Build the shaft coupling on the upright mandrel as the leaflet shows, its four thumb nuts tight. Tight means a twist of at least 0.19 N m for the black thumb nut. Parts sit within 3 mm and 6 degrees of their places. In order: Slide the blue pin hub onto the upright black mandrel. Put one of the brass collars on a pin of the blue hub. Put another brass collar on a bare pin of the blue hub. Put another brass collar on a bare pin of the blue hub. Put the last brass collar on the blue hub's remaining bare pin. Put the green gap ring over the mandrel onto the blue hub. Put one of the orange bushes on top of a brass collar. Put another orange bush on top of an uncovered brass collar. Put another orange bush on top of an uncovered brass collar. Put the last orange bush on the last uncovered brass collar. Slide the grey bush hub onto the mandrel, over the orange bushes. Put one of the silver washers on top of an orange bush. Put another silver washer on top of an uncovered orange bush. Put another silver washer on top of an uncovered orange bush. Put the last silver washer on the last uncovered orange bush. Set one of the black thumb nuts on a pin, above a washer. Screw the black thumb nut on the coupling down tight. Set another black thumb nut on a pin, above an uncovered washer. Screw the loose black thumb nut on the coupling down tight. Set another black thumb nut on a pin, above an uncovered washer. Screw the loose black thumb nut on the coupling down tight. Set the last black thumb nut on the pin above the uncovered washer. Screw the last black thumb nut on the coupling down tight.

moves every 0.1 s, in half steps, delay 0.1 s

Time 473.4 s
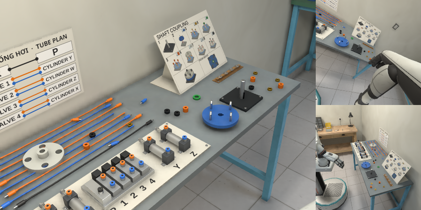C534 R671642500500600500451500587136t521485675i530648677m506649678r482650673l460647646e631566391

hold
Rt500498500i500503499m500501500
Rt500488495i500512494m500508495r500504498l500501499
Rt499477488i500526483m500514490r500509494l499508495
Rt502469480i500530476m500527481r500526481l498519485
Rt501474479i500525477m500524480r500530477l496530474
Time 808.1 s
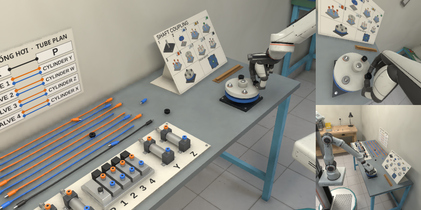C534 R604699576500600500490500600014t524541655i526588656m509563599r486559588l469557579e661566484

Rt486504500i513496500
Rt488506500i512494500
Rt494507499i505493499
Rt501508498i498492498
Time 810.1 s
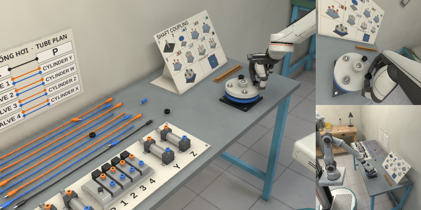C534 R604699576500600500490500600015t523540655i527590655m509563599r486559588l469557579e661566484

R503500499t486506500i513494500
Rt491507499i508494499
Rt499507499i501493499
Rt505509498i496492498
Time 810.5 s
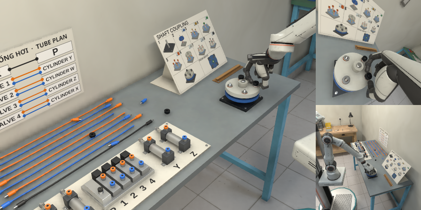C534 R604699576500600500490500600008t508545655i540584655m509563599r486559588l469557579e661566484

Rt507509499i495491498
Rt507506499i496494498
Rt507505499i496495498
Rt508504498i495496497
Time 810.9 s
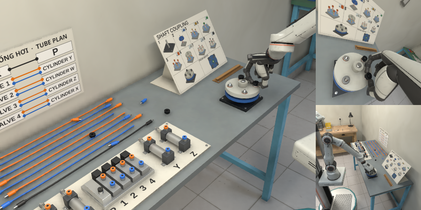C534 R604699576500600500490500600002t511549655i538581656m509563599r486559588l469557579e661566484

Rt509504498i494496497
Rt510504497i494496496
Rt510505497i493495497
Rt510506497i494495497
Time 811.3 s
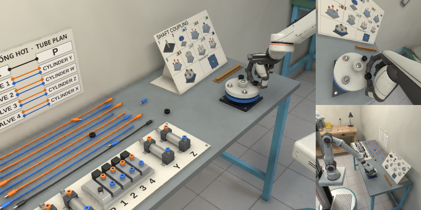C534 R604699576500600500490500600007t517546655i533584656m509563599r486559588l469557579e661566484

Rt508506497i495494497
Rt507507497
Rt502498500i498502500
Rt501495500i500505500
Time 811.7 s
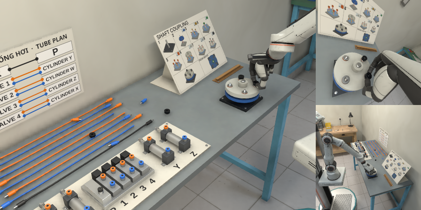C534 R604699576500600500490500600009t523544655i526585656m509563599r486559588l469557579e661566484

Rt499496500i501505500
Rt495498500i505502500
Rt489502500i510498500
Rt486505500i513495500
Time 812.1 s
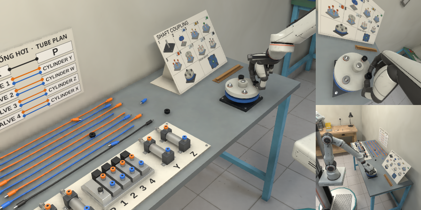C534 R604699576500600500490500600016t521540655i529590656m509563599r486559588l469557579e661566484

Rt489506499i511494499
Rt496507499i504494499
Rt503508499i498492498
Rt506509499i495491498
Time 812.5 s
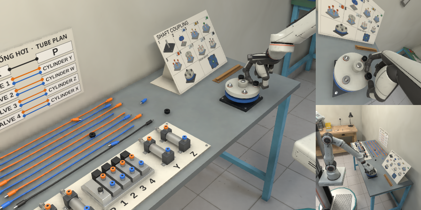C534 R604699576500600500490500600005t509547654i540583655m509563599r486559588l469557579e661566484

Rt506506499i495493498
Rt506505499
Rt507504498i495496497
Rt508504498i495496497
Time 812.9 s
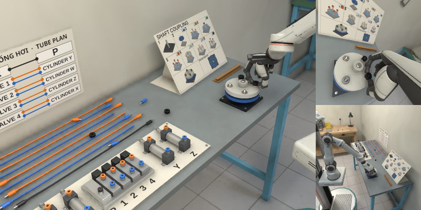C534 R604699576500600500490500600002t511549655i538581656m509563599r486559588l469557579e661566484

Rt509504497i494496497
Rt510505497i494496497
Rt510505497i494495497
Rt510506497i495495497
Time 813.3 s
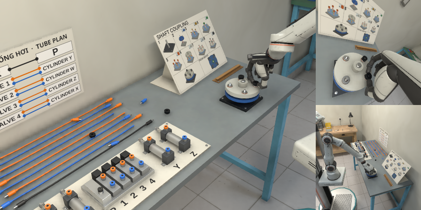C534 R604699576500600500490500600007t516546655i532584656m509563599r486559588l469557579e661566484

Ri496494497
Rt504499500i497501500
Rt502497500i499503500
Rt501496500i500505500
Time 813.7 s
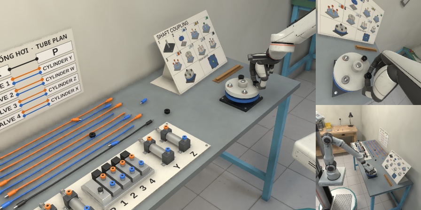C534 R604699576500600500490500600010t523543655i525586656m509563599r486559588l469557579e662566484

Rt497497499i503503499
Rt491500500i508500500
Rt487503500i513496500
Rt487506500i513494500
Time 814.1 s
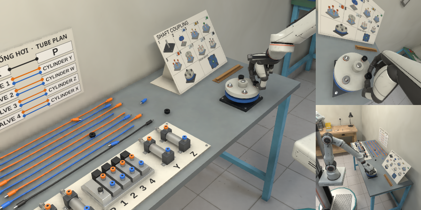C534 R604699576500600500490500600015t518540655i531589656m509563599r486559588l469557579e661566484

Rt493506499i507494499
Rt500508499i500493499
Rt505509499i495492498
Rt506509499i495492498
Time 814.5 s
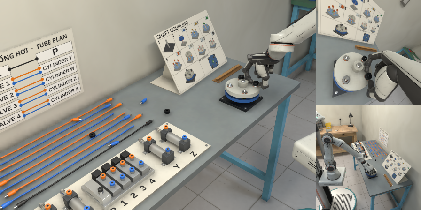C534 R604699576500600500490500600003t510548654i540581655m509563599r486559588l469557579e661566484

Rt506505499i496494498
Rt507504498i496495497
Rt508504498i495496497
Rt509504498i494496497
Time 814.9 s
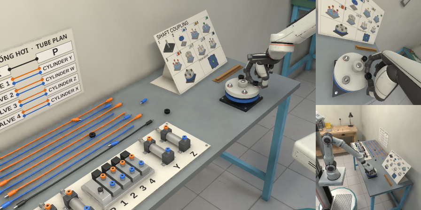C534 R604699576500600500490500600002t512549655i538581656m509563599r486559588l469557579e661566484

Rt509504498i493496497
Rt510505497i494496497
Rt509506497i494495497
Rt509507497
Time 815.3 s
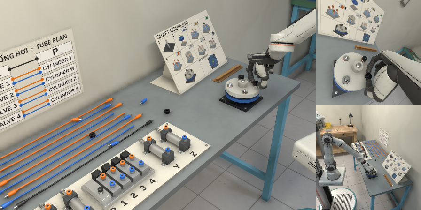C534 R604699576500600500490500600008t519545655i530584656m509563599r486559588l469557579e661566484

Rt507507497
Rt503498499i498502499
Rt501495500i499505500
Rt500496500i501505500
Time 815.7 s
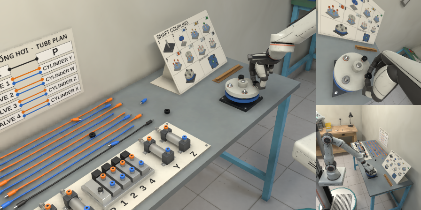C534 R604699576500600500490500600010t523544655i526585656m509563599r486559588l469557579e661566484

Rt494498500i506502500
Rt488502500i511498500
Rt486505500i513495500
Rt490506500i509494500
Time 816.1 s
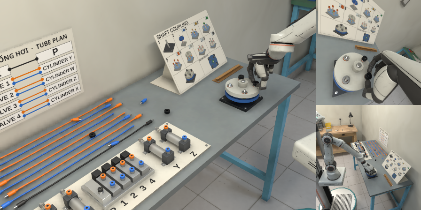C534 R604699576500600500490500600014t515541655i534588656m509563599r486559588l469557579e661566484

Rt497507499i503493499
Rt503509499i497492498
Rt506510498i495491497
Rt507506499
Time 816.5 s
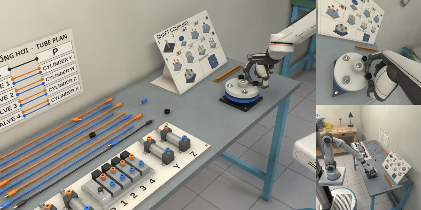C534 R604699576500600500490500600003t509548654i539581655m509563599r486559588l469557579e661566484

Ri496495497
Rt507504498i495496497
R500500500t508504498i494496497
Rt510503498i494496497
